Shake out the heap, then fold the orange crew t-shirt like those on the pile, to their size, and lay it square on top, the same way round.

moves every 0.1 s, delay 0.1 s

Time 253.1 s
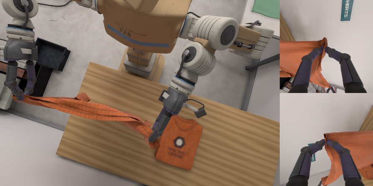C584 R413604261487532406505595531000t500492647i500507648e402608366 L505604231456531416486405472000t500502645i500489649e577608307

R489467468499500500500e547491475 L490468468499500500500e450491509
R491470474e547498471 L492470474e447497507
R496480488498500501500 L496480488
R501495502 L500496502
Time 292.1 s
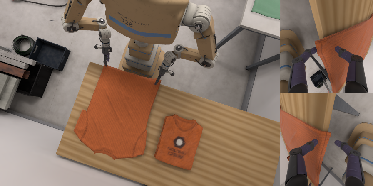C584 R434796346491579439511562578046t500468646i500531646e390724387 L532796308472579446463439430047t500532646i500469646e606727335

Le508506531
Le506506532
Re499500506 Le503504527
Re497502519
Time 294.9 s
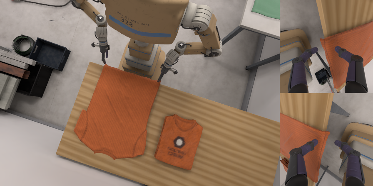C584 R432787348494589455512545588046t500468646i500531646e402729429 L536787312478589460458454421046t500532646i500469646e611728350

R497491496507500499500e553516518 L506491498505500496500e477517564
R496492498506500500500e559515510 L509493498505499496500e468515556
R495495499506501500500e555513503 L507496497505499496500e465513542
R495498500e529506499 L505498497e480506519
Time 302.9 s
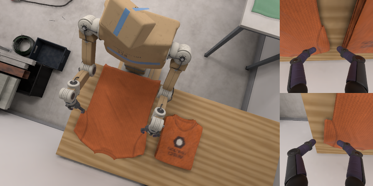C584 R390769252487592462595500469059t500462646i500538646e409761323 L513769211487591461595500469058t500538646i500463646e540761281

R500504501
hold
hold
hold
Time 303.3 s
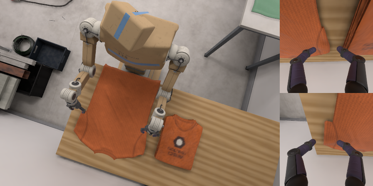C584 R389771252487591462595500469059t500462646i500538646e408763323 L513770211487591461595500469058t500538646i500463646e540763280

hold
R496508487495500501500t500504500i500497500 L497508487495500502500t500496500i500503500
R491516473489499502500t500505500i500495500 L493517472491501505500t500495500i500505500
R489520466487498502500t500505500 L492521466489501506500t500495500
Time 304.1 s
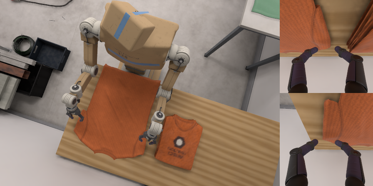C584 R383782233486580442596496472044t500470646i500531646e413765324 L508782192477580445594504467044t500531646i500470646e540765282

R493520477493499501500t500498500i500502500 L494520477493502504500t500502500i500498501
R494519480495499500500 L494519480495502503500
R495518482495498500500i500504501 L494518482496501503500
R497513489 L497514489
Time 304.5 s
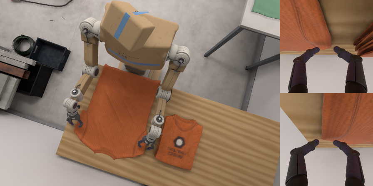C584 R380791222487575435596494474042t500470646i500529646e413763321 L505791181472574439593506464042t500530646i500471646e539763281

R499508497 L500508497
R500506501 L501506501
R500506502 L501506501
R500506502 L501506501
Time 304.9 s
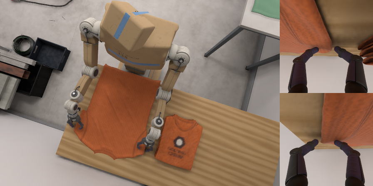C584 R379795220487573433597494475043t500470646i500530646e413763322 L504795179471573438593506464043t500530646i500471647e540764281

R501506501 L501505501
R501503501 L500502502
L500502502
Rt500500501
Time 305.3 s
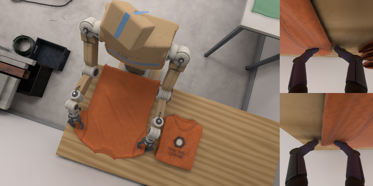C584 R379796220487573433597494475043t500470645i500530646e413763322 L504796179471573438593506464043t500530646i500471647e540764281

Lt500500501
Rt500504501i500496501 Lt500496501i500505500
Rt500505500i500496500
R502503500500500499500t500505500i500495500 L499503502t500495500i500505500
R503504500t500506500i500494500 L498504502t500494500i500505500
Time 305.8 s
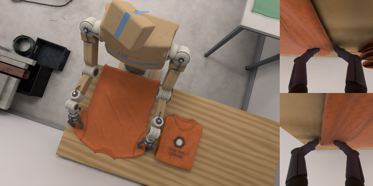C584 R379796220486572432597494475038t500472646i500527647e412763322 L505796179471572437593506464038t500529647i500474647e540764281

Rt500506500 L497504502t500494500i500505500
R504504501i500495500 Lt500494500i500505500
R504504500t500506500i500494500 L497504502t500493499i500506500
Rt500506500i500494500 Lt500493499i500506500
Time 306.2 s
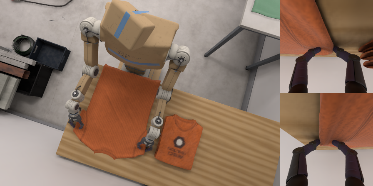C584 R379796220486572432597494475030t500475647i500522647e413763322 L504796179472572437593505464029t500525647i500479647e540764281

R503504501t500507500i500494500 L497504503t500493499i500506499
R504504501t500507499i500494499 Lt500494500i500506500
Rt500507499i500494499 L498504503t500494500i500506500
R504504501t500507499i500494499 L498504503t500494500i500506500
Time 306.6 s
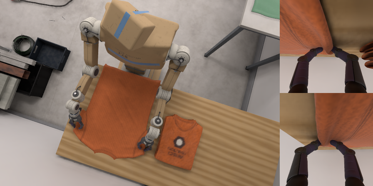C584 R380796219486572432597494475019t500481646i500517647e413763322 L503796179471572437593506464020t500520647i500483647e539764281

Rt500506500i500494500 L497504503t500494499i500507499
R503504501t500506500 Lt500493499i500507499
R503504501t500506500i500494500 L498504502i500507499
R503504501t500506499i500494499 Lt500495500
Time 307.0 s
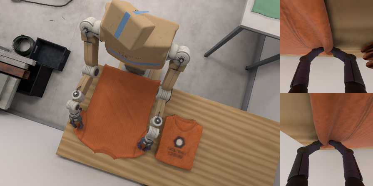C584 R381796219487572432597494475010t500487647i500513647e413763322 L502797180471572437593506464009t500514646i500488647e539764281

Rt500507499i500493499 L499504502t500495500i500501499
R502504501t500506499i500498499 Lt500494500
Rt500506500 Lt500494499
Rt500506499 Lt500493499
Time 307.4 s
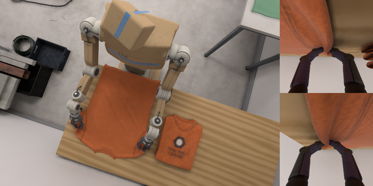C584 R381796219487572432597494475004t500491647i500512647e413763322 L502796180471572437593506464006t500510647i500487647e539764281

Rt500507499i500499500 Lt500493499i500501500
Rt500505499
Rt500510496i500487495 Lt500494499i500501500
R502504501t500518491i500475488
Rt500523486i500467481 Lt500490495i500513494
Lt500483491i500525488
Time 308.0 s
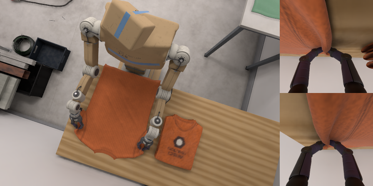C584 R381797219487572432597494475001t500494646i500511646e413763322 L502797180471572437593506464002t500506646i500487646e539764281

Lt500478487i500533482
hold
L498501503501501500500
L494494505501502500500
L491487505500503500500i500531483
L489481505500504500500t500479488i500530484
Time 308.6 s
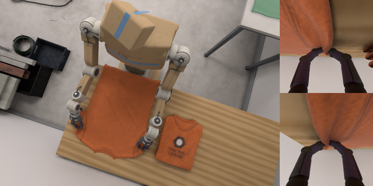C584 R381797219487572432597494475001t500494646i500511646e413764322 L500794181470573438592506462001t500506646i500488646e538763281

L489480505500504501500t500485492i500521490
L490480504500503501500t500489495i500516494e491494498
L490483505500503500500
L487484505500504500500
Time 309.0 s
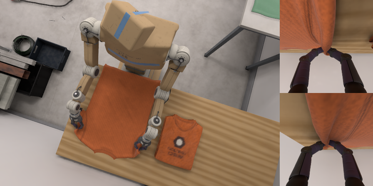C584 R381797219487572432597494475001t500494646i500511646e413764322 L495787183466572440590507457002t500506646i500487647e535762281

L485486505500503500500
L484487506500503500500
L484487506500503500500
L484487506500504500500
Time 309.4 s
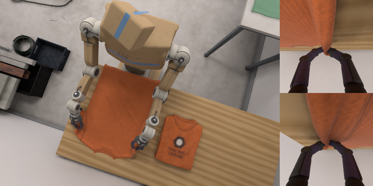C584 R381797219487572432597494475001t500494646i500511646e413764322 L489782184463572442588507453002t500506646i500487647e532759280

L483488506500504500500
L480490507500504500500
L477492508500504500500
L476493509500505500500
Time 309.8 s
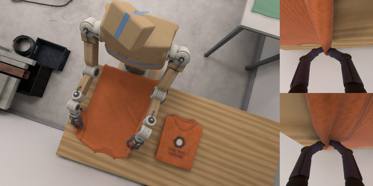C584 R381797219487572432597494475001t500494646i500511646e414764322 L480778187460573444585507448002t500506646i500487647e529757279

L476495509500505500500
L475500509500505501500
L475504509500505501500
L474507509500505500500
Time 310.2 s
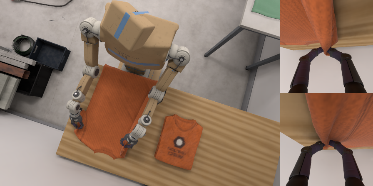C584 R381797219487572432597494475001t500494646i500511646e414764322 L469778191456573447581507442002t500506646i500487647e525754280

L475508509499505500500
L479512508499505500500
L483515507500504500500
L484515507500504501500
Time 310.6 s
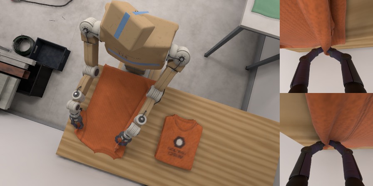C584 R381797219487572432597494475001t500494646i500511646e414764322 L459784194453573450577506436002t500506646i500487647e523752280

L485515506500504501500
L489514504
L493513503500501500500
L495512503
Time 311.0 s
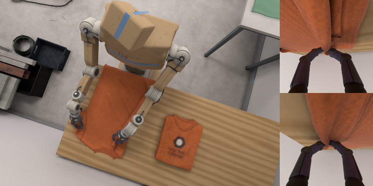C584 R381797219487572432597494475001t500494646i500511646e414764322 L454790195450572452574507434002t500506646i500487647e521751280

L496510503
L498505503
hold
hold
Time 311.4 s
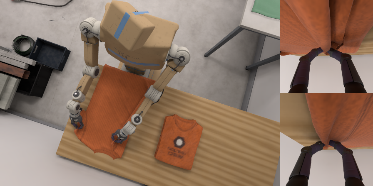C584 R381797219487572432597494475001t500494646i500511646e414764322 L452793196450572452574507433002t500506646i500487647e521750280

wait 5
L504499501
L505500500
hold
L502499501
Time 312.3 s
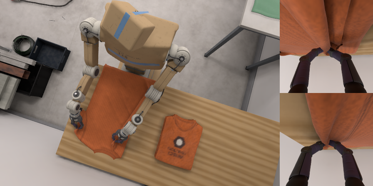C584 R381797219487572432597494475001t500494646i500511646e414764322 L453794195450572452574507433002t500505646i500487647e521751280

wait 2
Lt500490495i500516493
Lt500497497i500510496
Lt500509499i500498498
Lt500517500i500490500
Lt500517500i500487500
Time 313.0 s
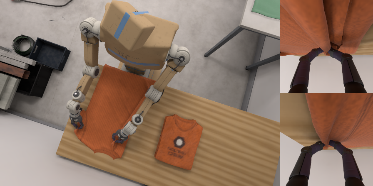C584 R381797219487572432597494475001t500494646i500511646e414764322 L453794195450572452574507433007t500511645i500487645e521751280

Li500490501
Lt500504500i500496500
hold
hold
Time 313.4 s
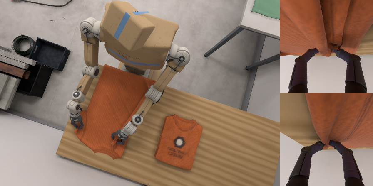C584 R381797219487572432597494475001t500494646i500511646e414764322 L453794195450572452574507433032t500525646i500476646e521751280

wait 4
Le506496493
Le511493488
Le512490486
Le510488486
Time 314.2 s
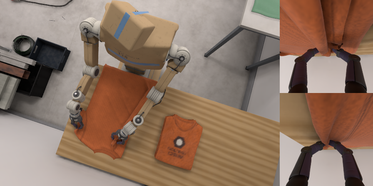C584 R381797219487572432597494475001t500494646i500511646e414764322 L453794195451572452575507434032t500525646i500476646e525749276

Le508485487
Le506483487
Le504482488
L501498502e502481490
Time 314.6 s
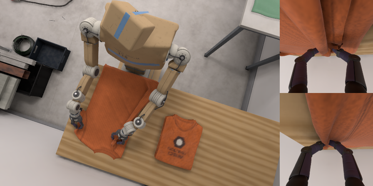C584 R381797219487572432597494475001t500494646i500511646e414764322 L453794195451572452575506434032t500525646i500476646e528744271

Le499480492
Le497481494
Le496482496
Le495483497
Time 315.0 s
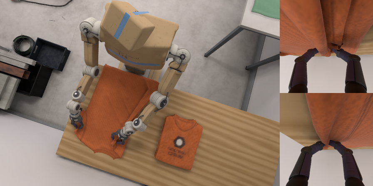C584 R381797219487572432597494475001t500494646i500511646e414764322 L453794195450572452574507434032t500525646i500476646e528737269

Le494485498
Le494486499
Le493488500
Le495489500
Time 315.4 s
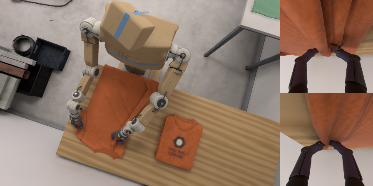C584 R381797219487572432597494475001t500494646i500511646e414764322 L453794195450572452574507434032t500525646i500476646e527732268

L502497503
L503494504e503492497
L504489506
L504486507
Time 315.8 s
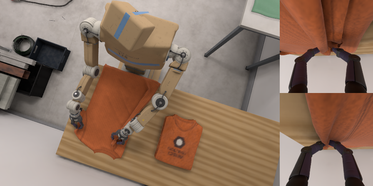C584 R381797219487572432597494475001t500494646i500511646e414764322 L454792196450572452574507434032t500525646i500476646e530728265

L504485507
L504485507
L504485507
L504486506
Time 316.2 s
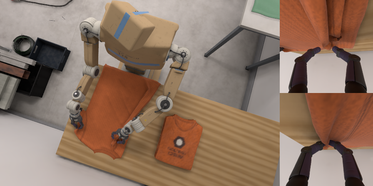C584 R381797219487572432597494475001t500494646i500511646e414764322 L455786198450572452574507434032t500525646i500476646e535726263

L505485506
L514481512502499498500
L525476517504498496500
L531474520505498495500
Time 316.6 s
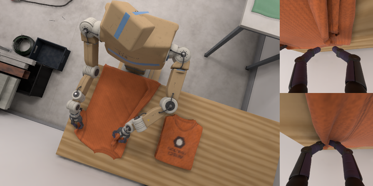C584 R381797219487572432597494475001t500494646i500511646e414764322 L461779203453575453576506435032t500525646i500476646e543722260

L533474521505498494500
L533473521506497494500
L531474521506497494500e514475498
Re499498499 L531473521506498493500e513467500
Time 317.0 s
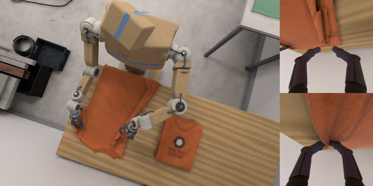C584 R381797219487572432597494475001t500494646i500511646e414764322 L475768211461581456579505438032t500525646i500476646e553714258

L531474520506498493500e512462502
L532473521506497494500e516458505
L533473521506497494500e517458508
L533473521507497494500e516459511
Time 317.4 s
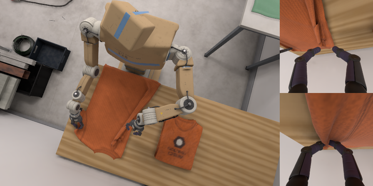C584 R381797219487572432597494475001t500494646i500511646e413764322 L488757219469587461581503442032t500525646i500476646e561697260

L532474521507497493500e513461513
L532474521506497493500e513461516
L530475520506498494500e512464518
Ri500469483 L520483514e507476513
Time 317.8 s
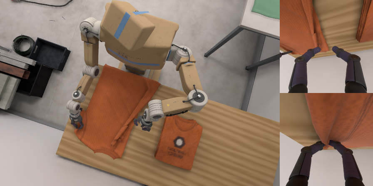C584 R381797219487572432597494475001t500494646i500511646e413764322 L502747228478592467583500445032t500525646i500476646e568681267

L508492506503499498500
hold
hold
hold
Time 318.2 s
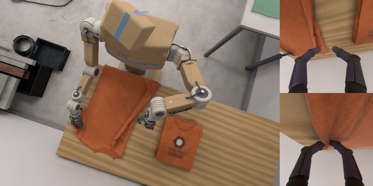C584 R381797219487572432597494475001t500494646i500511646e413764322 L504745229480593469584500446032t500525646i500476646e568678268

hold
hold
L499498501
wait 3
R505495500501498500500
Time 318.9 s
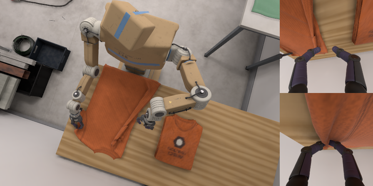C584 R381797219487572432597494475001t500494646i500511646e413764322 L504745229480593469584500446032t500525646i500476646e568678268

R509488499501497500500
R511481498500497500500
R511479498499496500500t500517491i500476488
R512479498499496500500t500511495i500485494
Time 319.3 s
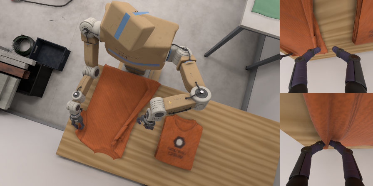C584 R385792218490573432597494478001t500494646i500511646e414763321 L504745229480593469584500446032t500525646i500476646e568678268

R512480498500496500500
R513482497500496500500
R514485496500497500500
R516486496500497500500
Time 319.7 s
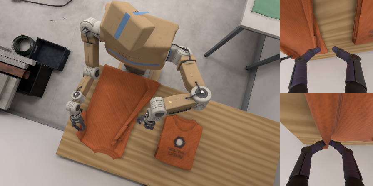C584 R390784216493572431599494484001t500494647i500511646e416760319 L504745229480593469584500446032t500525646i500476646e568678268

R516486496500496500500
R517485496500496500500
R517486495500496500500e508491492
R521488494500496500500
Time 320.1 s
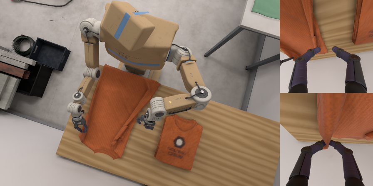C584 R397779214497572431599494489001t500494647i500511646e419758316 L504745229480593469584500446032t500525646i500476646e568678268

R524491493500495500500
R526492493500495500500
R526493493499495499500
R526498493499495499500
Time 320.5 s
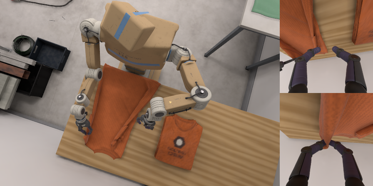C584 R408775210502572431600494496001t500494647i500512647e422755314 L504745229480593469584500446032t500525646i500476646e568678268

R526504493500495500500
R526506492500495500500
R525507493500495500500
R522511494499494500500
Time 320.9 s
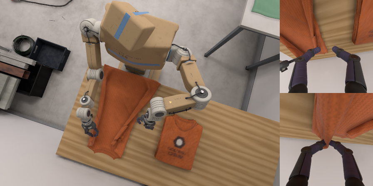C584 R419778206507572431600494503001t500494647i500512647e425752312 L504745229480593469584500446032t500525646i500476646e568678268

R519515496499494500500
R517517496500495500500t500512494i500483493
R516517496500495500500i500484493
R513516497i500483492
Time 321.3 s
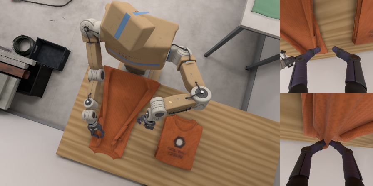C584 R427785204512572432599494511001t500494646i500512647e427751311 L504745229480593469584500446032t500525646i500476646e568678268

R509515499t500514493i500479491
R506515500t500513494i500482492e495494497
R505513500t500511495i500484494e493492496
R503507501t500512494i500483492
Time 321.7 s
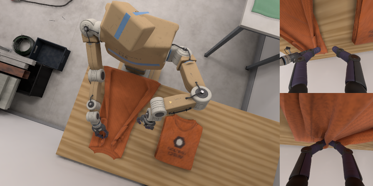C584 R431792202513572432599494513001t500494646i500512647e426749310 L504745229480593469584500446032t500525646i500476646e568678268

Ri500484493
hold
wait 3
R499498503
hold
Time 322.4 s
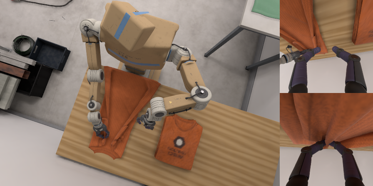C584 R432793202513572432599494513001t500494646i500512647e426749310 L504745229480593469584500446032t500525646i500476646e568678268

R499498503
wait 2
Rt500511495
Rt500504497i500491496
Rt500492499i500503499
Rt500483500i500511500
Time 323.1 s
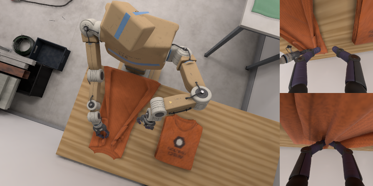C584 R432793202513572432599494513003t500491646i500511646e425749310 L504745229480593469584500446032t500525646i500476646e568678268

Rt500483500i500514501
Ri500511501
Rt500496500i500505500
Ri500501500
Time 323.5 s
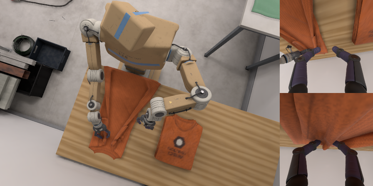C584 R432793202513572432599494513032t500475646i500524647e425749310 L504745229480593469584500446032t500525646i500476646e568678268

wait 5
Re491495497
Re485492496
Re484489495
R499498503e485486494
